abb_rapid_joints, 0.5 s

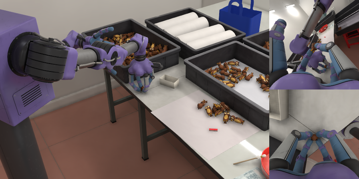R joints 59 -12 16 19 -88 -110, 743 -94 19, 2 0 -100, -85 53 -2, 25, tips 0 -22 180, 23 1 179, 0 23 179, -21 0 180. L joints 29 1 67 125 -111 43, 642 0 262, -1 -100 -3, -100 1 3, 13, tips 0 16 179, 121 0 174, 0 -17 179, -121 0 174. Camera -514 -986 1039, 66 50 -56, 56 -82 -7
T_ROB_R: MoveAbsJ [58.9,-12.3,16.0,19.3,-88.4,-109.7], vmax, fine, tool0;
T_ROB_R: g_MoveTo 24.7;
T_ROB_R: Set_thumb [0.0,-21.6,179.8];
T_ROB_R: Set_index [22.8,0.7,179.3];
T_ROB_R: Set_middle [0.1,22.7,179.1];
T_ROB_R: Set_ring [-21.4,0.3,179.8];
T_ROB_L: MoveAbsJ [28.6,0.9,66.9,125.3,-111.4,43.4], vmax, fine, tool0;
T_ROB_L: g_MoveTo 13.2;
T_ROB_L: Set_thumb [0.0,15.8,179.0];
T_ROB_L: Set_index [121.2,0.0,174.5];
T_ROB_L: Set_middle [0.2,-17.0,179.1];
T_ROB_L: Set_ring [-121.3,0.0,174.5];

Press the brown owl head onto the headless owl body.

T_ROB_R: MoveAbsJ [58.9,-12.3,15.7,19.3,-88.1,-109.8], vmax, fine, tool0;
T_ROB_R: g_MoveTo 7.9;
T_ROB_R: Set_thumb [0.0,-13.9,176.0];
T_ROB_R: Set_index [11.9,0.5,174.6];
T_ROB_R: Set_middle [0.3,13.0,174.6];
T_ROB_R: Set_ring [-10.4,0.3,174.7];
T_ROB_L: g_MoveTo 0.6;
T_ROB_L: Set_thumb [0.0,11.3,176.8];
T_ROB_L: Set_index [121.1,0.0,174.6];
T_ROB_L: Set_middle [0.1,-7.5,174.3];
T_ROB_L: Set_ring [-121.2,0.0,174.6];
